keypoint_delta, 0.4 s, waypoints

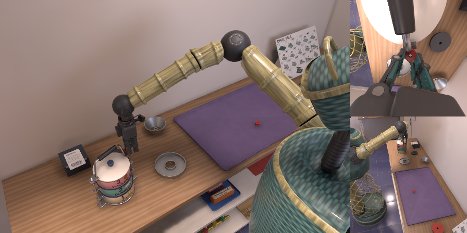R -216 881 840, 0 100 0, -42 0 91, 25. Base. Camera 1087, -2 65 76, 100 3 0

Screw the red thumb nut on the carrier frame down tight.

R502500491482500521520499480 B500500500
